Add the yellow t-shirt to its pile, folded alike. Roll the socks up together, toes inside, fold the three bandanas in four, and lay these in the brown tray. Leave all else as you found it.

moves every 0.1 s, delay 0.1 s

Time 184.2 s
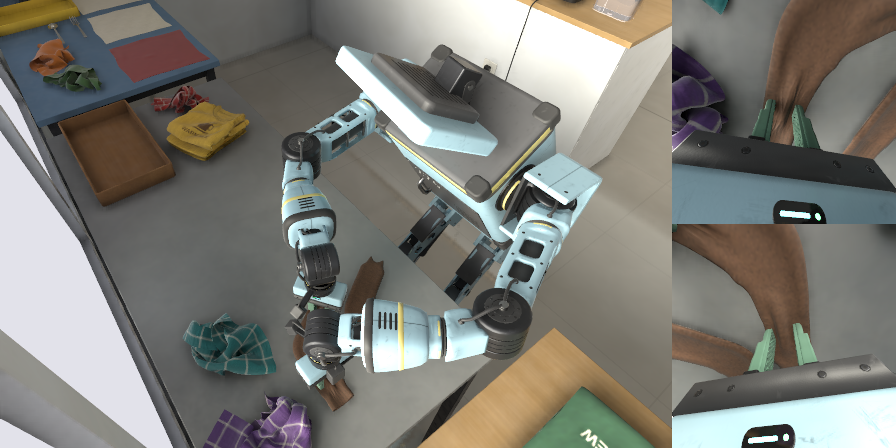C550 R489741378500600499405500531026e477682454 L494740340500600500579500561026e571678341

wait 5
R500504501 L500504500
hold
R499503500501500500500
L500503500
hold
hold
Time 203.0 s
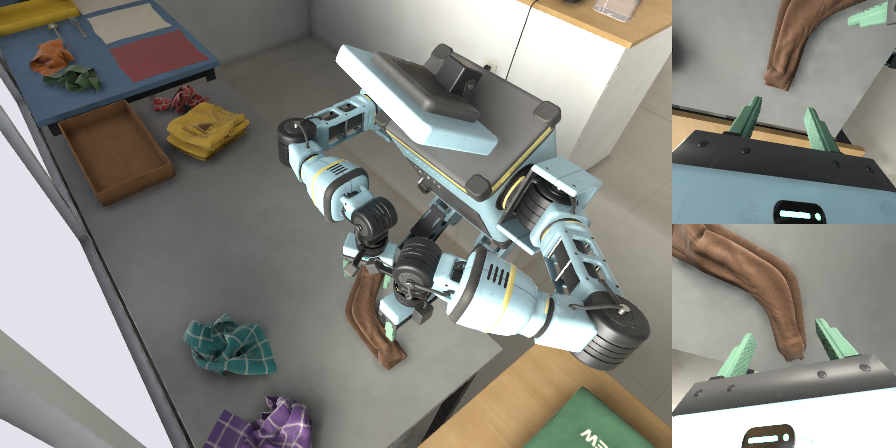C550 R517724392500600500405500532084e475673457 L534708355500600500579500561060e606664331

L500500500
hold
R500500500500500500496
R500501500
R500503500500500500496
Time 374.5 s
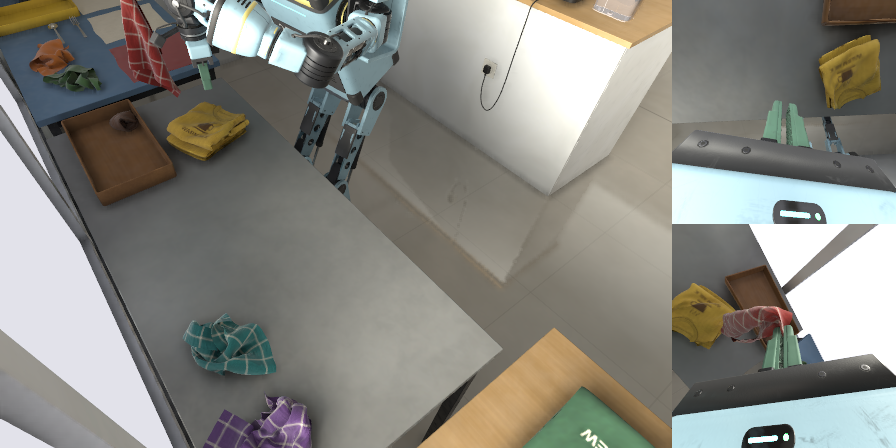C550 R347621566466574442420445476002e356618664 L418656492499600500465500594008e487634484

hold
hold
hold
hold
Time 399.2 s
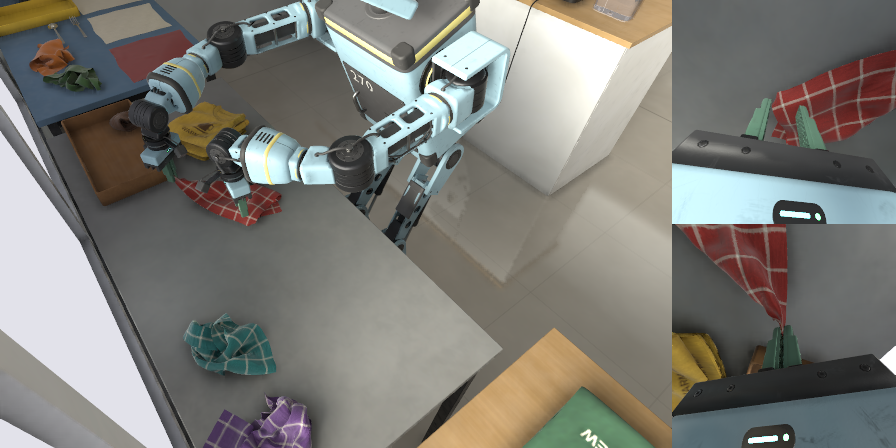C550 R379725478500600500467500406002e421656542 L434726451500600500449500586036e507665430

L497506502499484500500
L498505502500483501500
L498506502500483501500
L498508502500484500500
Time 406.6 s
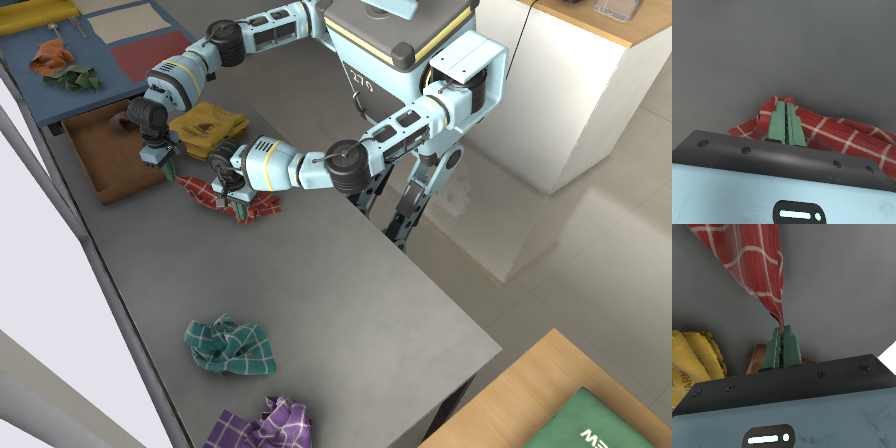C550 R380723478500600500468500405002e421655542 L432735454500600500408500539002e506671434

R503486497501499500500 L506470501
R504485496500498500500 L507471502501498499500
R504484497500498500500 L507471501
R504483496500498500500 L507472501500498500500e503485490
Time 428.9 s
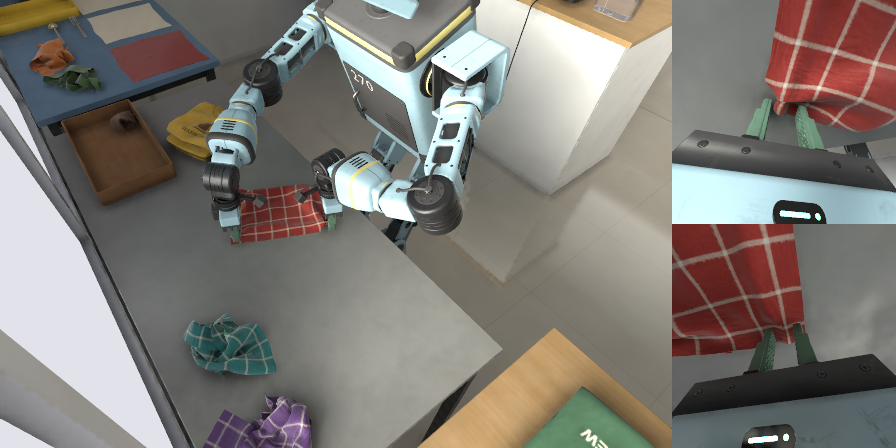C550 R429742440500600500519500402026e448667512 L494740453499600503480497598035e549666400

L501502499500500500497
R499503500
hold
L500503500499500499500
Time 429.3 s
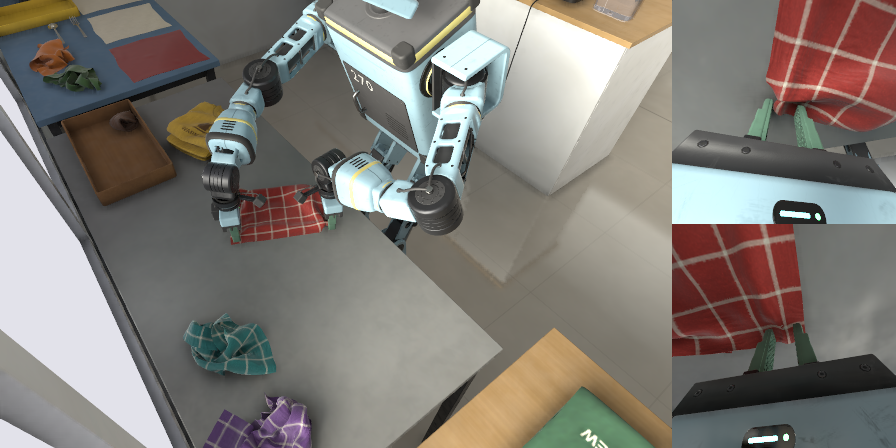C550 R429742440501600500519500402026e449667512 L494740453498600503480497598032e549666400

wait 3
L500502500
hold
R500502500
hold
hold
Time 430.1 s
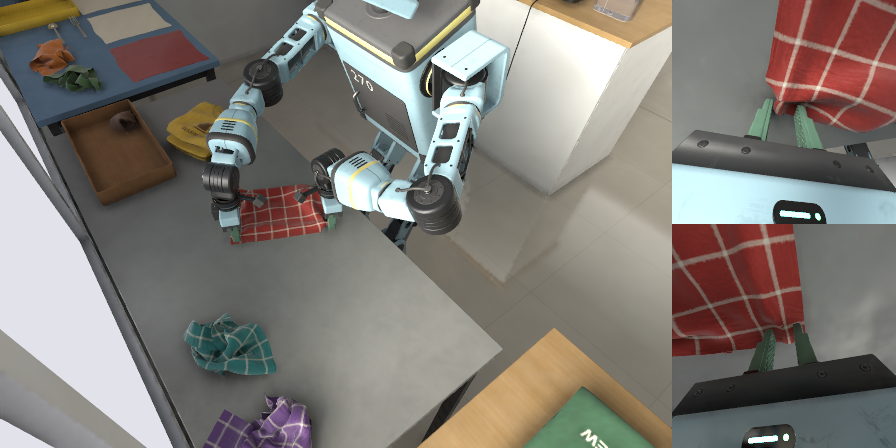C550 R429742440501600500519500402026e449667512 L494740453499600502480497598031e548666400

hold
R499503500
L500503500
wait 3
L500502499
hold
L500503500
R500502501
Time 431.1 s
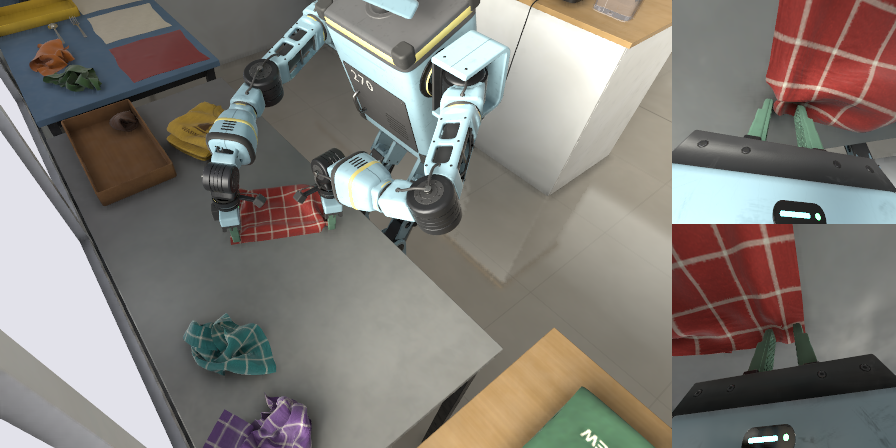C550 R429742440501600500519500402026e449667512 L494740453499600503480497598032e549666400

hold
R499503500 L500502500
hold
hold
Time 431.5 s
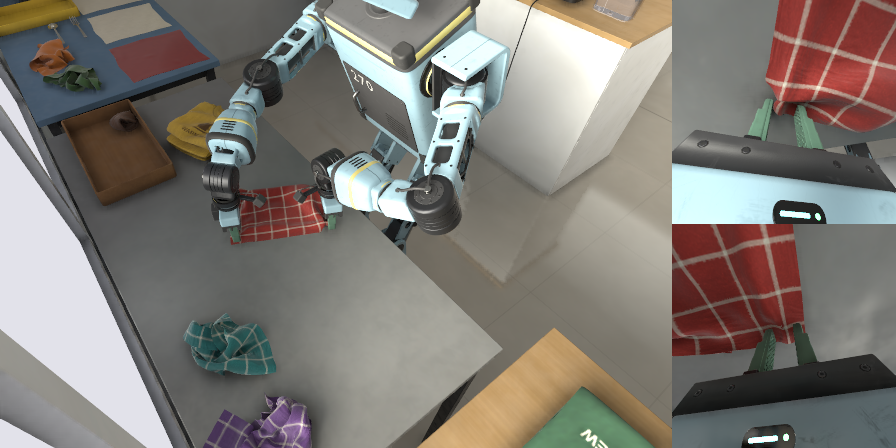C550 R429742440501600500519500402026e449667512 L494740453499600502480497598031e548666400

hold
L500503500
hold
hold
hold
hold
L500502499
hold
L500503500
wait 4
L500502500
hold
hold
R500502501 L500503499
hold
R499503500500500500497 L500503500500500500497
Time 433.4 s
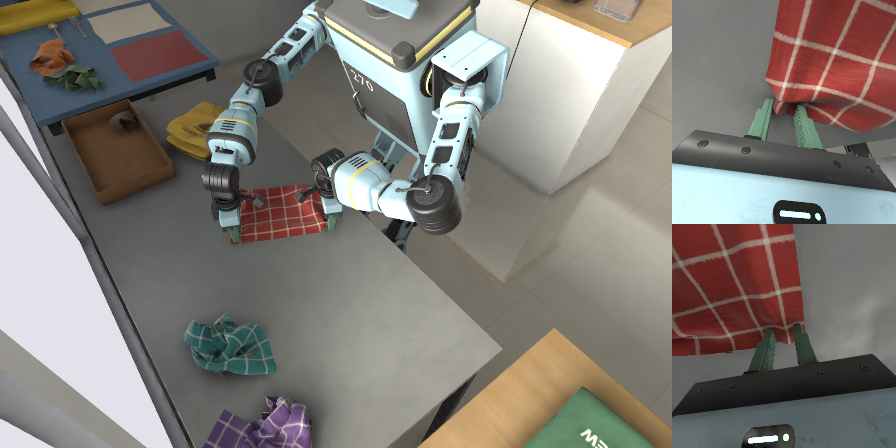C550 R429742440501600500519500402026e448667512 L494740453499600502480497598032e549666400

L500502500
R500503500501500500497 L500502499500500500497
L500503499
R500503501500500500497 L501503499500500500497
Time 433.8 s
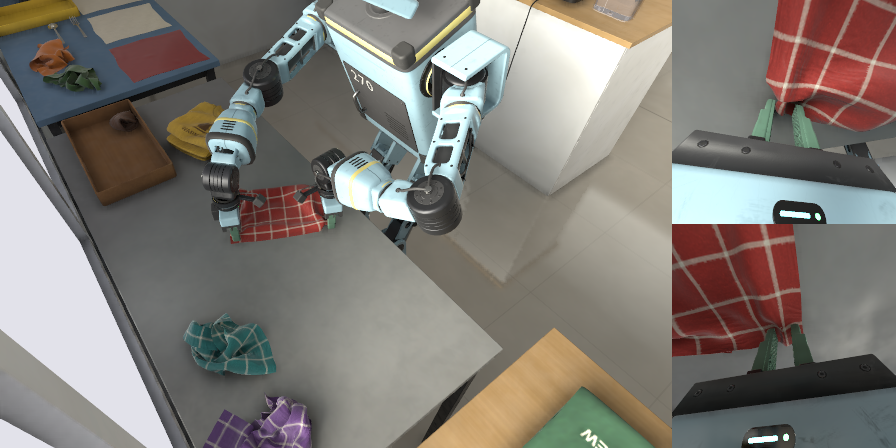C550 R429742440501600500519500402020e449667512 L494740453499600503481497598026e549666400

hold
hold
hold
R499503501501500500497 L500503499499500499497
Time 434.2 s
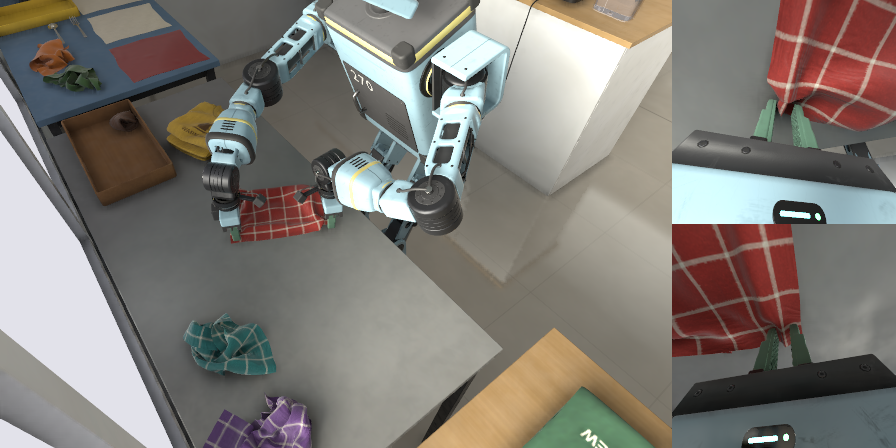C550 R429742440501600500519499402017e448667512 L494740453498600503481497598023e549666400

R499503501501500500496
L500502499499500500497
hold
hold
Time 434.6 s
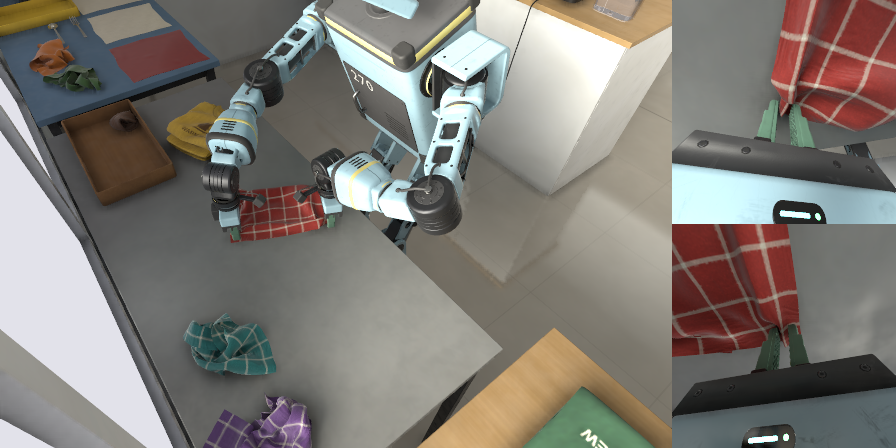C550 R429742440501600500519500402014e449667512 L494740453499600503481497598017e549666400

L501503499
R500502500500500500497 L500503499500499499497
R500503500500500500496
L500503499500500500497
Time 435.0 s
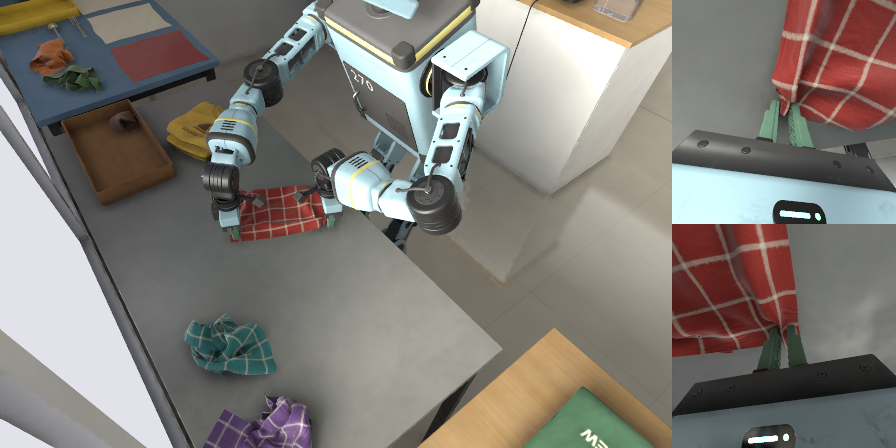C550 R429742440501600500519500402009e449667512 L494740453499600503480497598015e549666400

R499503501500500500503
L501502499
hold
R500503500501500500497 L500503499500500499497
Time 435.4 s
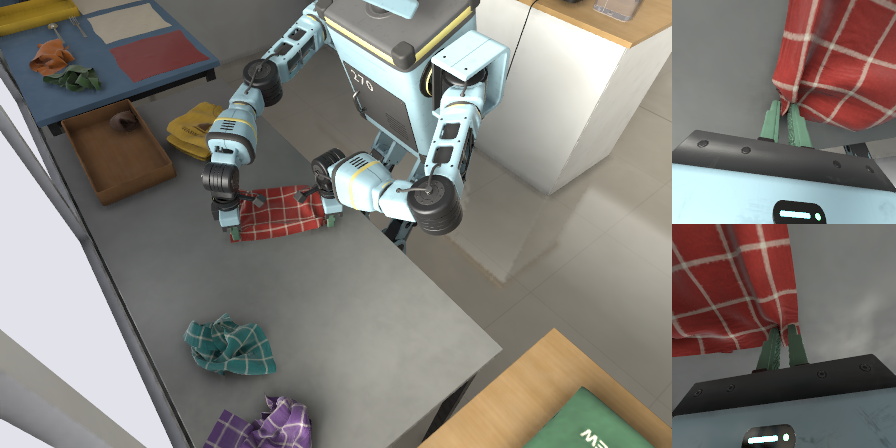C550 R429742440501600500519499402012e448667512 L494740453499600503480497598013e549666400

hold
R500503500500500500497
hold
R499503501500500500497 L500502500499500500500
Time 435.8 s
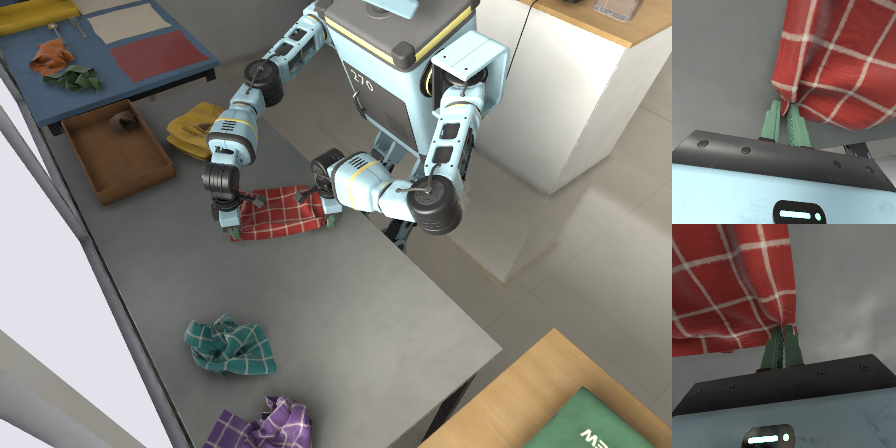C550 R429742440501600500519500402005e449667512 L494740453499600503480497598012e549666400

hold
R499502501 L500503499
hold
R499503501
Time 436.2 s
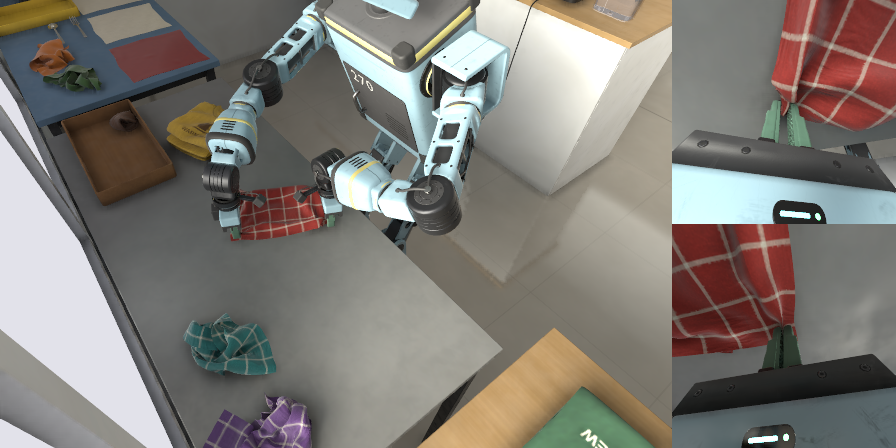C550 R429742440501600500519500402002e448667512 L494740453499600502480497598012e548666400

R499503500501500500507 L500502499
hold
hold
hold
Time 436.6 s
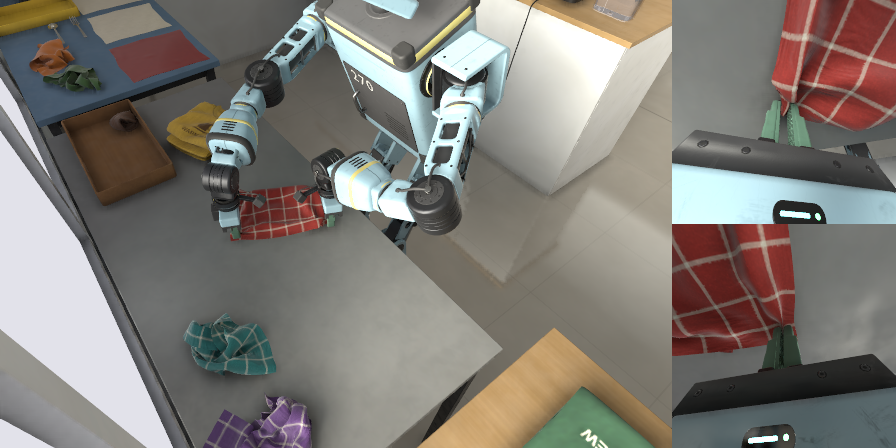C550 R429742440501600500519500402002e450667511 L494740453499600502480497598012e549666400

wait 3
R500502501
R500501501 L500501499
R499500500500499501500 L501500499
R499499500 L501499500
R500498501 L500498500500500500497
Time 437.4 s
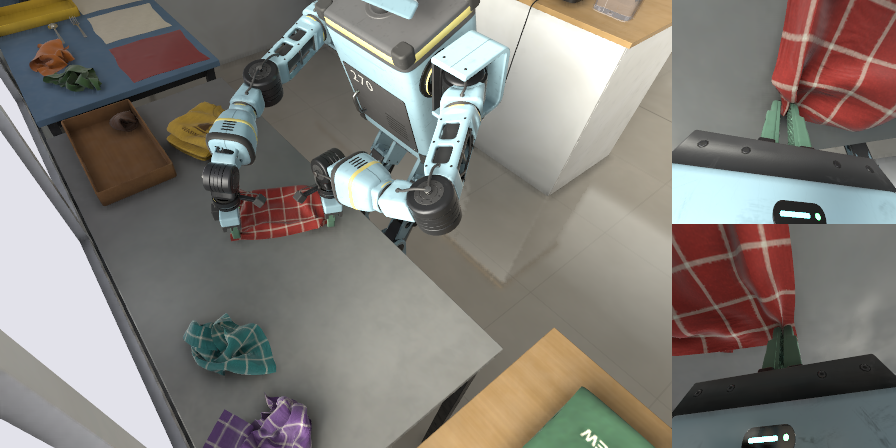C550 R429742440500600500520500402002e449667512 L494740453499600502480497598009e549666400

R500497501499500500500
R500497500 L500499500500500500497
L500499500
hold
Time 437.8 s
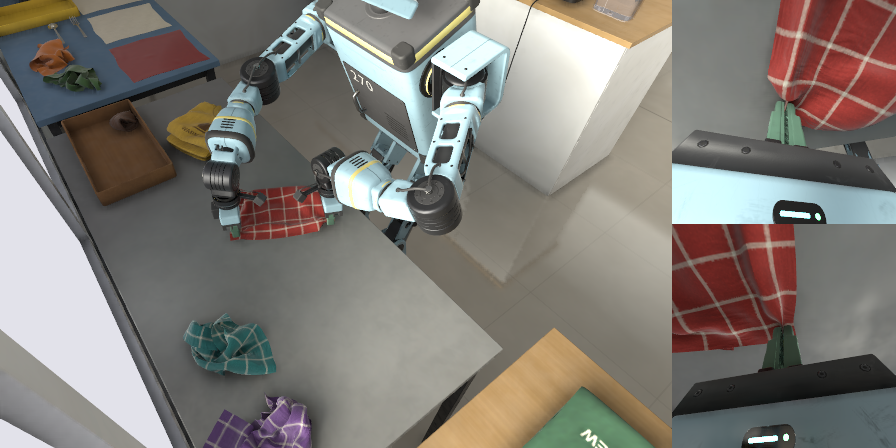C550 R428741441500600499520500402002e447666513 L494739453499600502480497598002e549666400

R500500500
hold
L500500500500500499507
hold
hold
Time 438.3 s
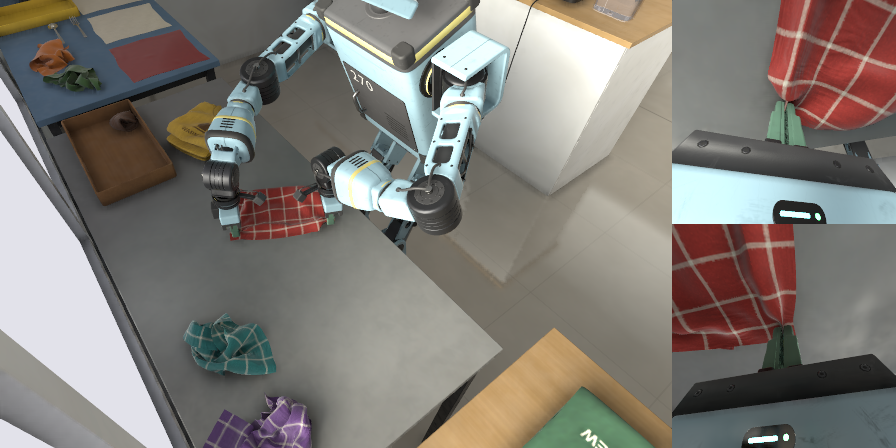C550 R428741440500600499520500402002e447666513 L494739453500600502480498598002e549665400

hold
hold
hold
hold
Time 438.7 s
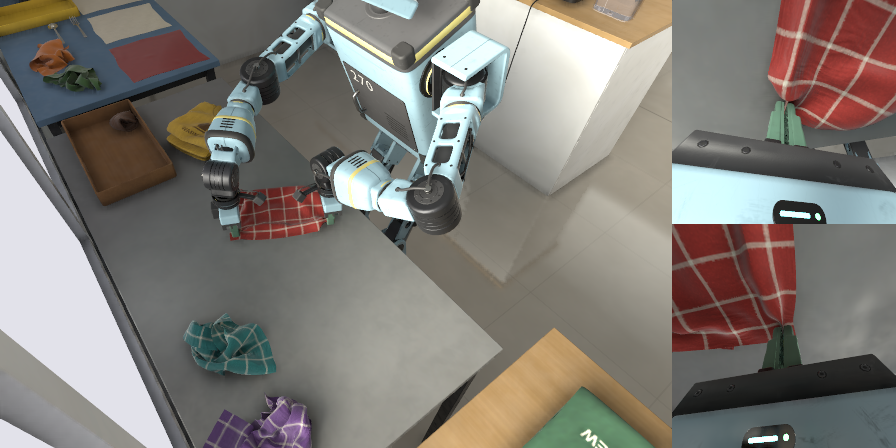C550 R428741440500600499520500402002e447666513 L494739453500600502480498598003e548665400

hold
R500499500 L501499500
R500497500 L501497501
R500494501 L500495501
R499492502 L500492501
R498489502 L501489501499500500500
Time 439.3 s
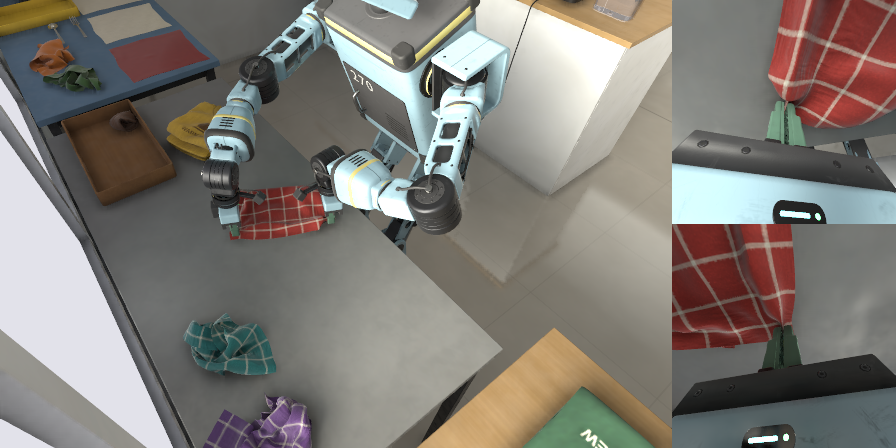C550 R428739441500600499520500402002e446665514 L494738453500600502480498598003e549665400

R498487501501501500500 L501487502
R499486501 L501486503499501500500
R500487502 L501486502
R498488502 L501488502
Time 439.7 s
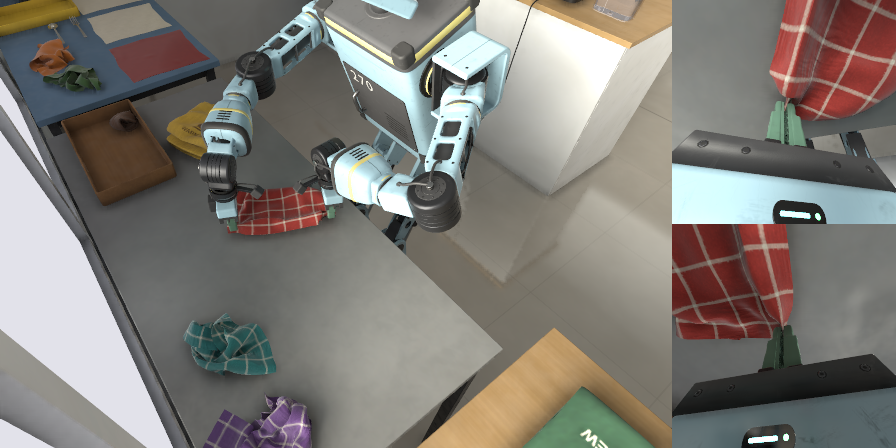C550 R428734441500600500519500402002e444662514 L495732454500600501481499598003e548663400

R498490501 L501491502499500500500
R499494501 L501494501
R500497501 L500496500
L500498500
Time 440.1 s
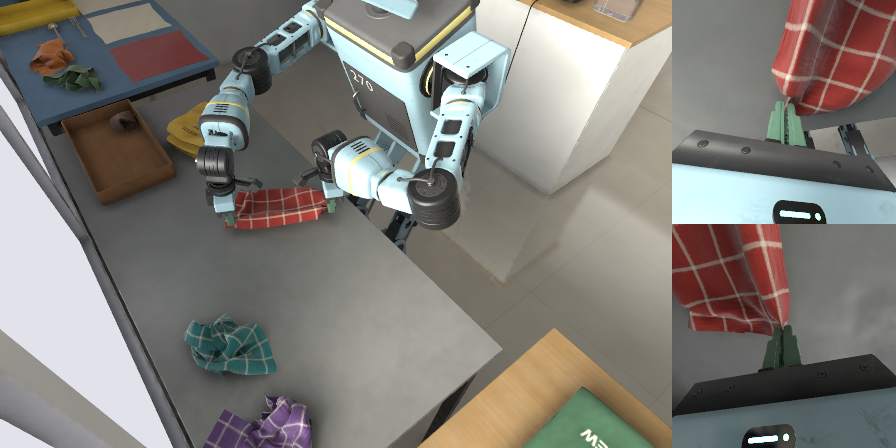C550 R427730442500600500519500402002e442660516 L495728455500600500481500598003e548661400

R500499500
hold
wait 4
R500499500 L500499500
Re494500501 Le499501498
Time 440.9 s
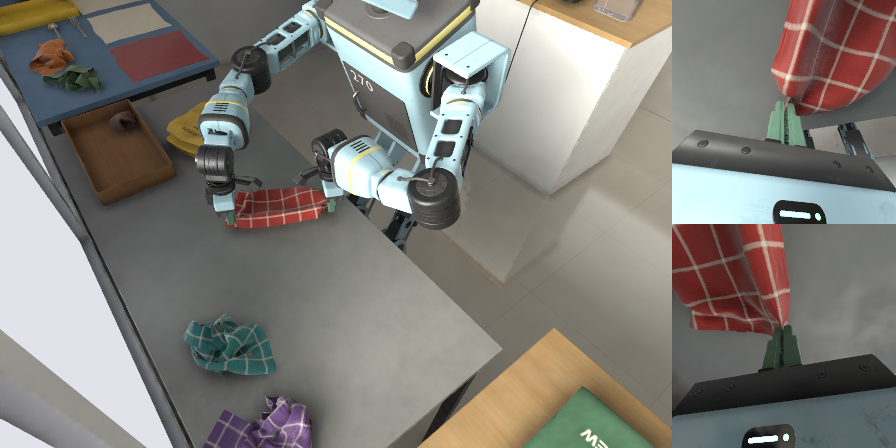C550 R427729442500600500519500402002e441660516 L495728455500600500481500598003e548660399

R500499500e491502502 L500499500e498504497
Re490506503 Le498508496
Re490505503 Le498508496
Re490508503 L500499500e498510496
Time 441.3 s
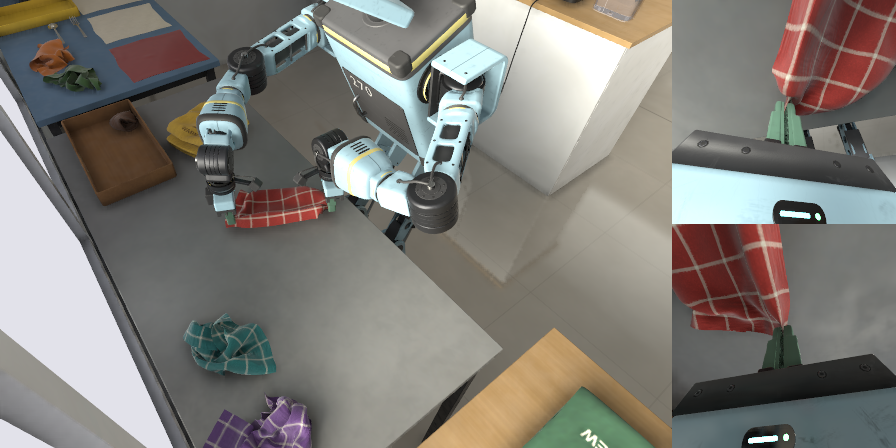C550 R427729442500600500519500402002e438661517 L495728455500600500481500598003e547662398

Re490508503 Le497511496
Re490509503 L499499500e497512496
Re491510502 Le497512497
R500499501e492510502 Le497512497
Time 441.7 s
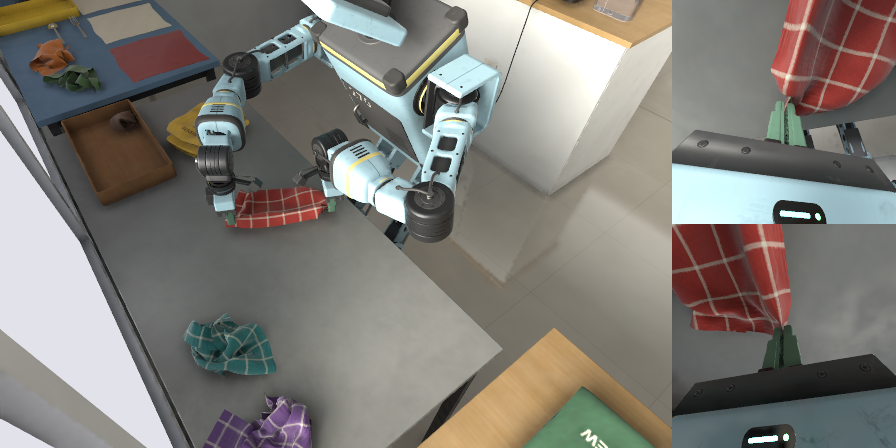C550 R427729442500600500519500402002e434665518 L495728455500600500481500598003e546667397

Re493510502 Le497512497
Re494510501 Le497511497
Re496510500 L500500500e498511498
R500500500e497509500 Le498509498
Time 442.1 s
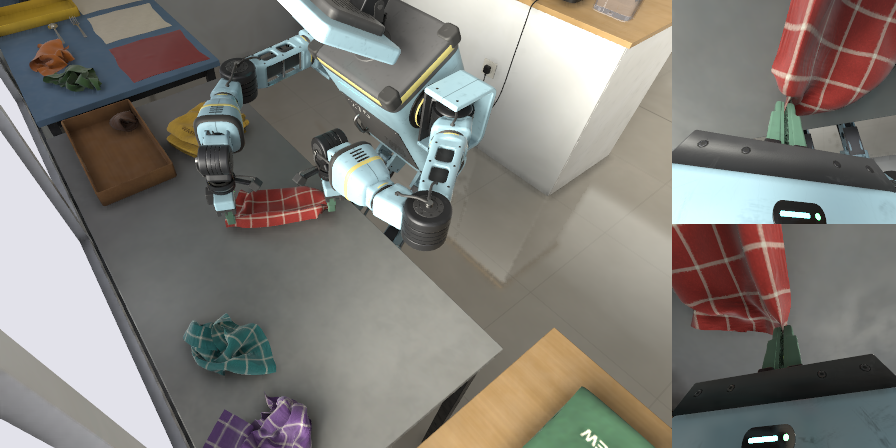C550 R427729442500600500519500402002e431669518 L495728455500600500481500598003e545672395

Re497508500 Le498508498
R500502501e497509500 Le497508498
Re497506500 Le498507499
R500501500e498505500 Le499506499
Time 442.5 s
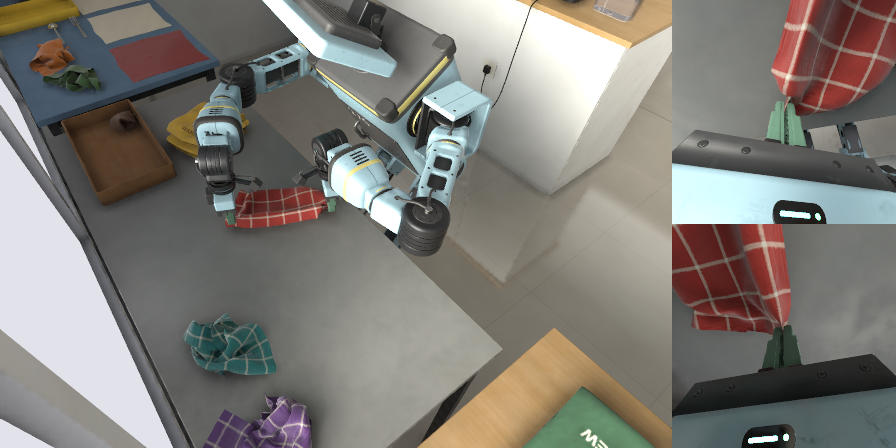C550 R427729442500600500519500402002e429673519 L495728455500600500481500598003e544676395

Re499504500 L500501500e499504499
hold
hold
hold
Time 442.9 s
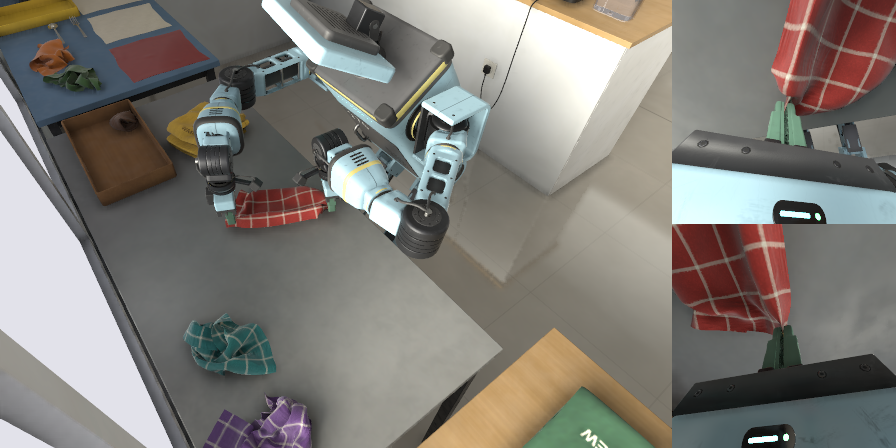C550 R427729442500600500519500402002e429675519 L495728455500600500481500598003e543678394

hold
R499499500500501500500 L499499500
R498496501 L498495499500501501500
R497490501499501501500 L497490498
R495485501498501501500 L497485498501501501500
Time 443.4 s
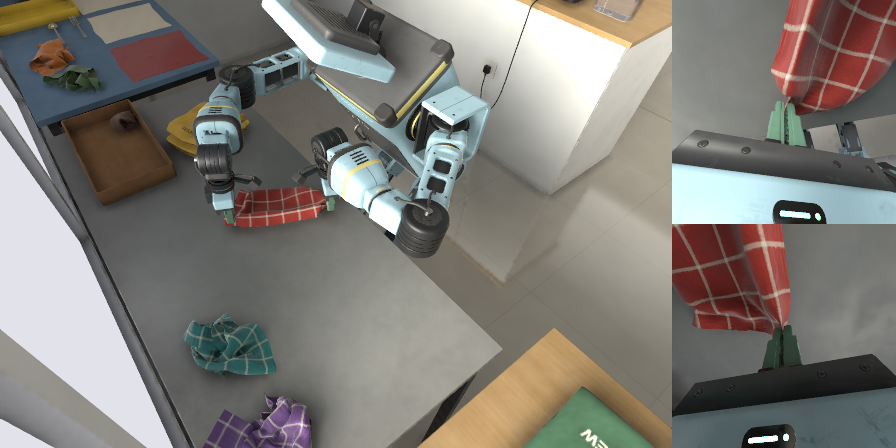C550 R427728442500600500518500402002e429674519 L495726454499600500482500598003e543677394

R493479501497502501500 L496480497501502502500
R492476502496503501500 L494476495500502503500
R492474501496503501500 L493473494500502503500
R491473501496502501500 L493473494500503502500
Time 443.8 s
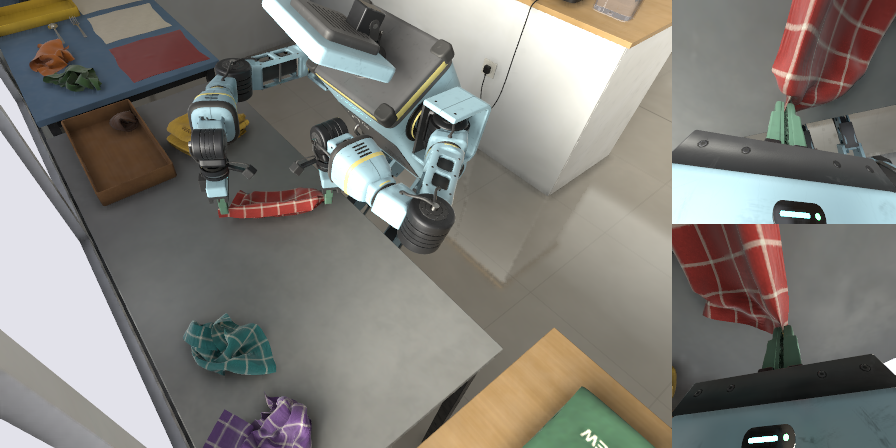C550 R423718442498600495515495401002e427670521 L493717453496600500484499599003e544673394

R491473500496502501500 L493473494500503502500
R491473500496503501500e499484505 L493473494500502503500e500493500
R491474500497503501500 L492473494500502503500e503487501
R492473499496503501500 L492474493500503502500e504483501
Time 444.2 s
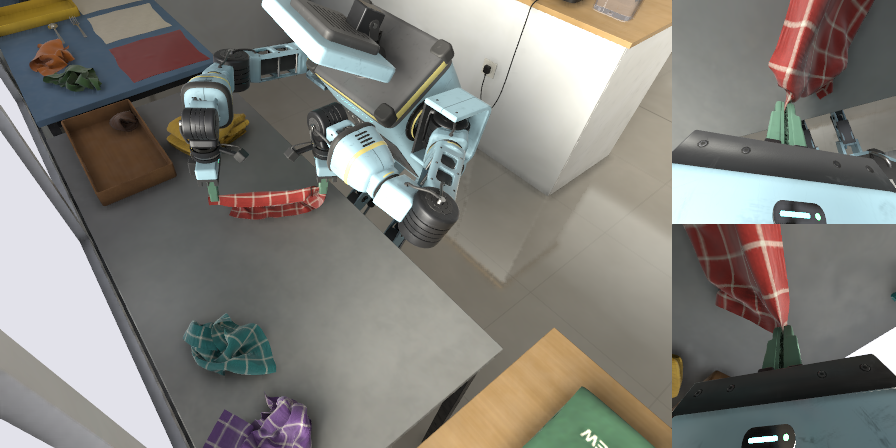C550 R419706442497599489511489401002e426664524 L490705450492600501488498599003e545669395

R492474498496502501500 L492473493500503503500
R492473498496502501500 L492473494500503503500
R492474497495502501500 L492474493501502504500
R492473496494502501500 L492474492501501504500
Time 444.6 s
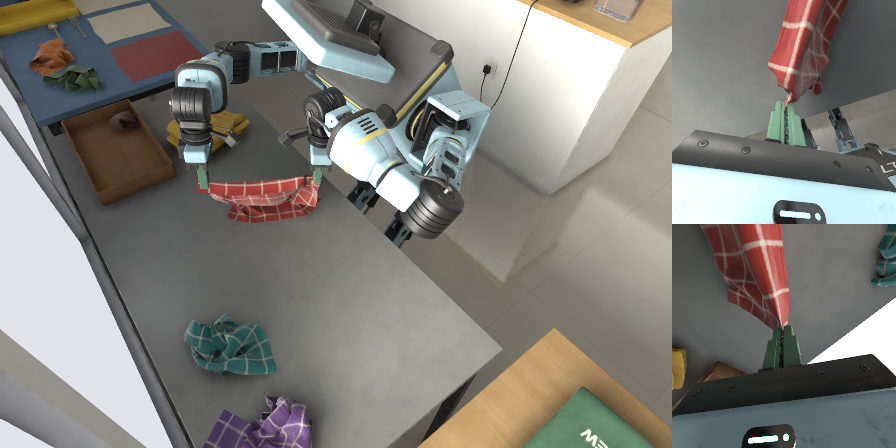C550 R416695442495598483508484402002e427659525 L486693447488599501492498600002e546662395

R492474496493502502500 L492474492500501505500
R492474496493501502500 L492474492500502506500
R491474495493501501500 L492474491500502506500
R491473494493502501500e505485502 L492474490500501505500
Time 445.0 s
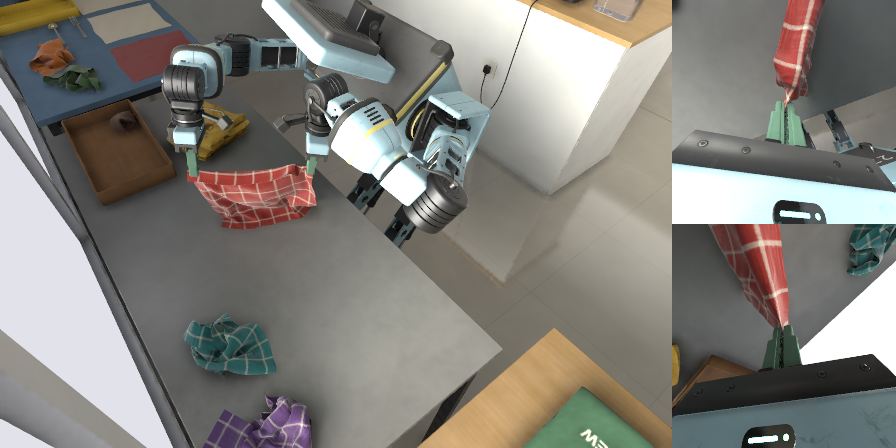C550 R412683440493596474506474404002e427655526 L483682444480598502495497600002e547659396

R492474494493502502500e504487501 L491474490500501505500
R492474494493501502500e505488500 L492474490500502506500
R492475494493501501500e505490498 L492475490500502506500
R492476494494502502500 L493476490500501505500
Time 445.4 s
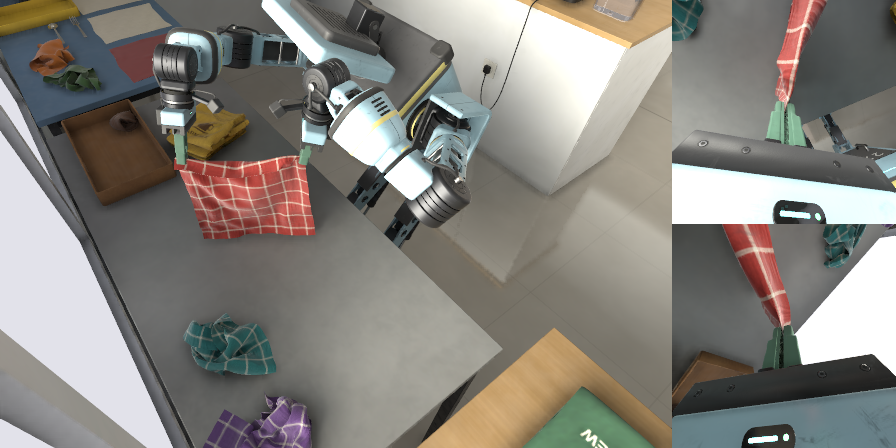C550 R408672437490593464505464407002e429649527 L479670439472596503498496600002e548656397

R493479494495501502500 L493479491500501504500
R494483495495501501500 L495484493500501503500
R496489497 L496489495500501502500
R498494498498500500500 L497493497500500502500
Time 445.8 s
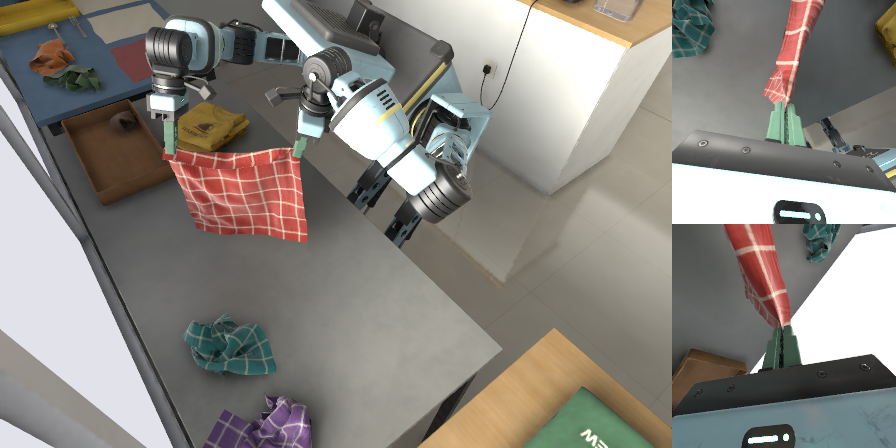C550 R406663435488590457503457410002e432646526 L477662436467594504499496600002e548653397

L499497499500500501500
R499499500
L500500500
hold
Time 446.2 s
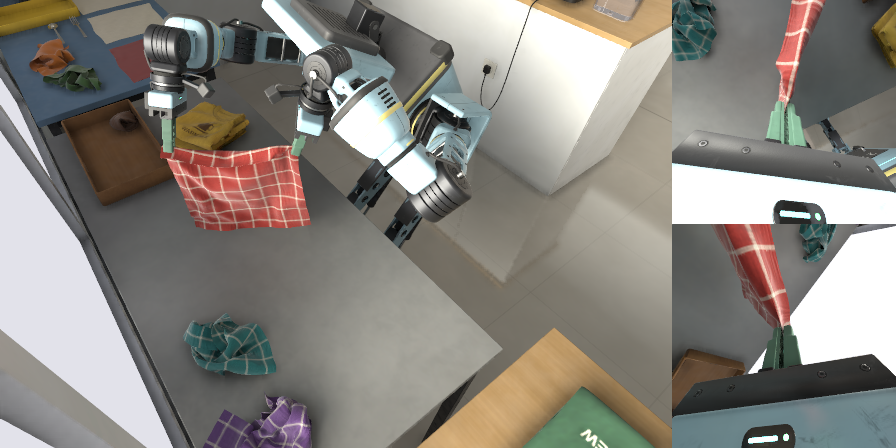C550 R405662435488589456504456410002e432646525 L476661435466594504500496600002e548653398

hold
hold
hold
hold
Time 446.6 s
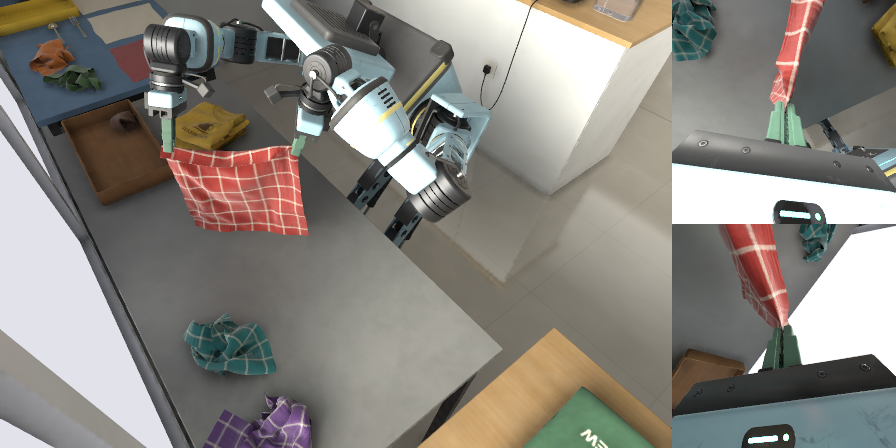C550 R405662435488589456504456410002e433646525 L476661435466594504500496600002e548653398

hold
hold
hold
hold
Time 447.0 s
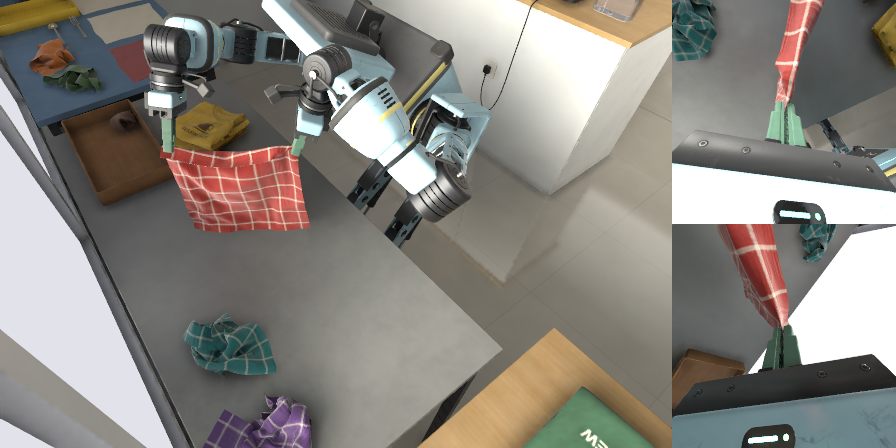C550 R405662435488589456504456410002e433646525 L476661435466594504500496600002e548653398

hold
hold
hold
hold
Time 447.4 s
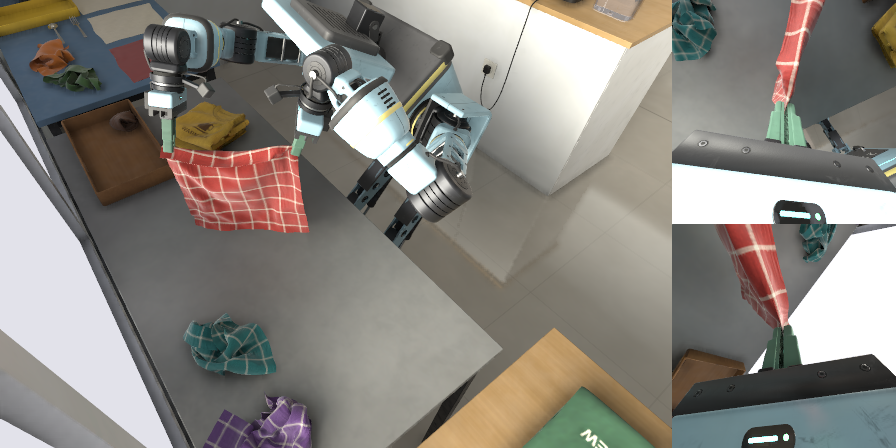C550 R405662435488589456504456410002e433646525 L476661435466594504500496600002e548653398

hold
hold
R500502500 L500502500
R500505500501500500500 L500505500500500499500
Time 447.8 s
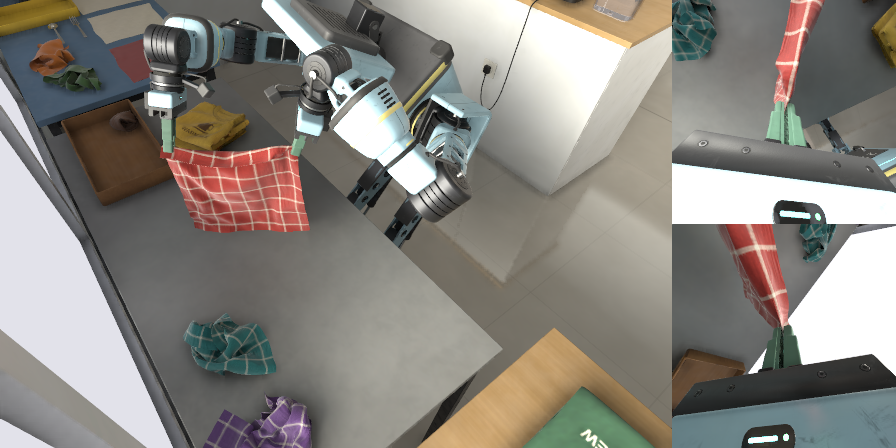C550 R405662435488589456504456410002e433646525 L476661435466594504500496600002e548653398

R499510500503501499500 L501510500500500497500
R499515500504500499500 L501515501499500496500e501502499
R498519502505500499500 L501519503499500495500e501502499
R498520504505500499500 L502520505499501495500e500500500
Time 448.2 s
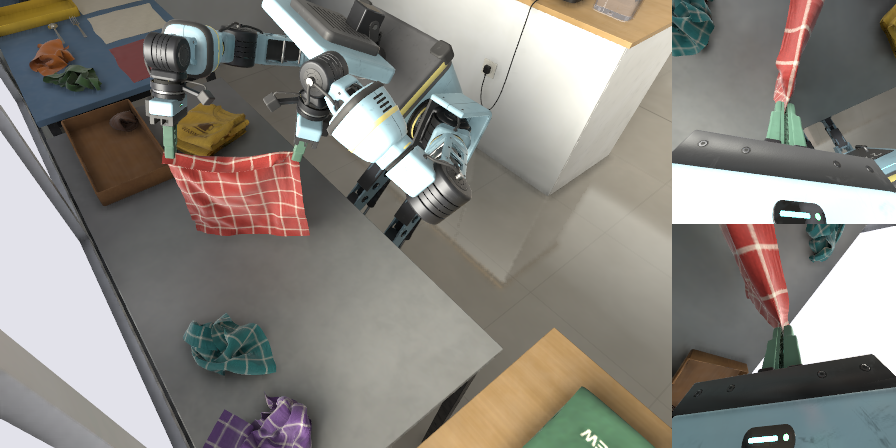C550 R405667435489591460503460408002e433647524 L477666435470595503499497600002e548654397

R498520506506500498500 L502520507499501495500e500497501
R498519509506500498500 L501518508499500495500e498496502
R499517512507500498500 L500517512500500495500
R500516516507500498500 L500517517500500495500
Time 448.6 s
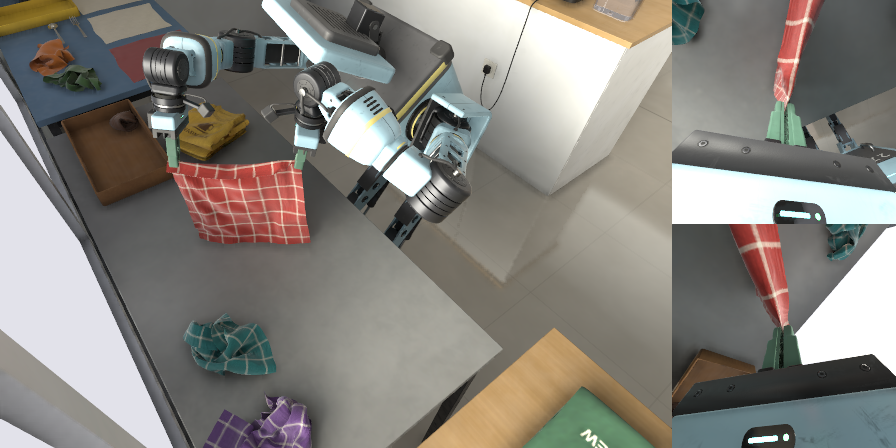C550 R404676438491594469502469405002e431650524 L477674438478597502500498600002e548653398

R500516520507500498500 L500516520499500495500
R500515522506500498500 L500514521499500495500
R501514523506500498500 L500514523500500495500
R501514523507501498500 L500514523500500495500
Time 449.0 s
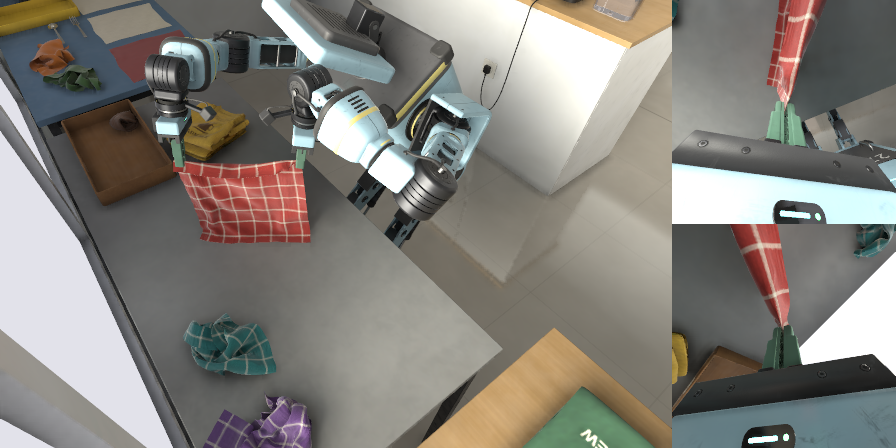C550 R404682446493597478502478403002e426653528 L477681447485599501499499600002e542653399

R500515523507501498500e490503515 L500514522500500496500
R500515522506500498500 L500515521500500496500
R501514520505500498500 L500515520500500497500
R500515519504500498500 L500515519499500497500
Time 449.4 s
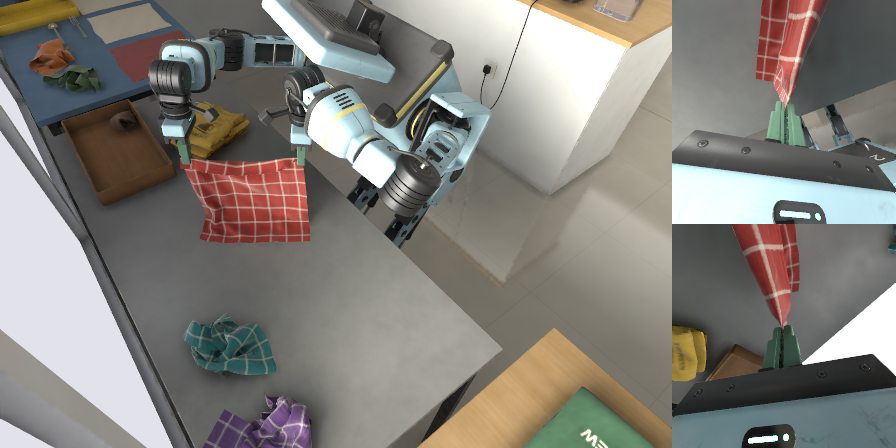C550 R404689456496599487501487401002e421655535 L477687457492600501499499600002e534653402

R500515519503500499500 L500514519
R500515519503500499500 L500514520500500498500
R500514519503500499500 L500514520500500498500
R500514519503500499500 L500515519500500498500
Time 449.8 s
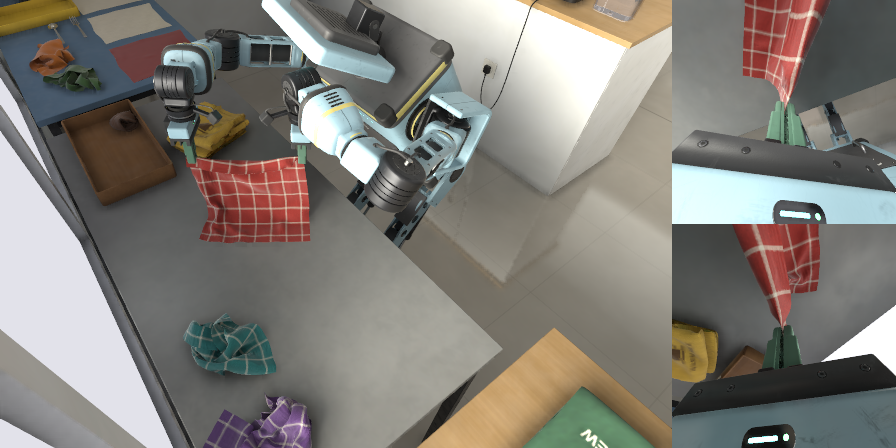C550 R404695464497600492500492400002e417659541 L477694465495600500499500600002e528654405

R500514520503500499500 L500515519500500498500
R500514520503500499500 L500514519
R500514519503500499500 L500514519500500498500e487500510
R500514518503500499500e495504514 L501513519
